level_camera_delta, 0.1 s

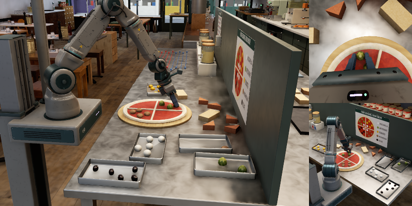R 109 525 1466, 42 90 9, 21 0 -98, 27. Base. Camera 564, 0 34 94, 100 0 0

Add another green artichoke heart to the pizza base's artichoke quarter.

R500500500500500500515 B500500500
